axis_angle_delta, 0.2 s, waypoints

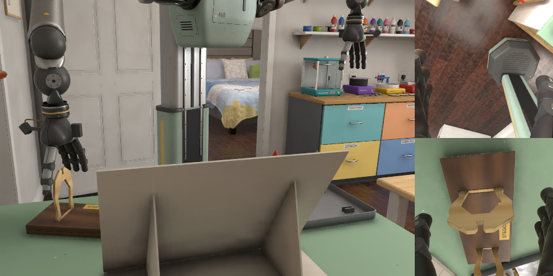R 168 -666 125, 0 2 -100, -61 79 1, 126, tips 0 -76 145, 23 74 147, 0 74 146, -23 74 146. L 424 349 371, 0 0 -100, 0 -100 0, 126, tips 0 76 145, 23 -74 147, 0 -74 147, -23 -74 147. Base. Camera 1003 -1040 439, -67 70 -25, 72 69 1

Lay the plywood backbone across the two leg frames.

right position: 0.0 0.0 0.8; gripper: 12.3; thumb: 0.0 0.6 0.0; index: 0.0 -0.5 0.0; middle: 0.0 -0.6 0.0; ring: 0.0 -0.5 0.0
left position: 0.0 0.0 0.0; rotation: -0.65 -0.76 0.02 0.1
base: 0.0 0.0 0.0
